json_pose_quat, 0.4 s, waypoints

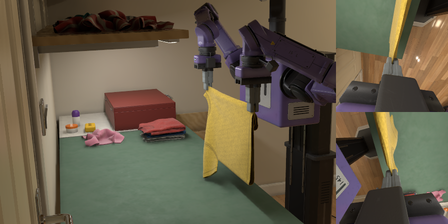R 316 -53 1119, 0 0 -100, 100 -3 0, 4. L 336 357 1119, 1 0 -100, -100 4 -1, 4. Base. Camera 921 1479 1398, -27 -94 -22, -96 28 -4
{"right": {"position": [0.316, -0.053, 1.119], "rotation": [0.000, -0.719, -0.695, -0.003], "gripper": 0.004}, "left": {"position": [0.336, 0.357, 1.119], "rotation": [0.004, -0.694, 0.720, -0.002], "gripper": 0.004}, "base": [0.000, 0.000, 0.000]}

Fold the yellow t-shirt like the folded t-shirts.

{"right": {"position": [0.296, -0.125, 1.128], "rotation": [-0.003, -0.722, -0.692, 0.001], "gripper": 0.006}, "left": {"position": [0.317, 0.284, 1.129], "rotation": [0.001, -0.693, 0.721, -0.001], "gripper": 0.007}, "base": [0.000, 0.000, -0.001]}
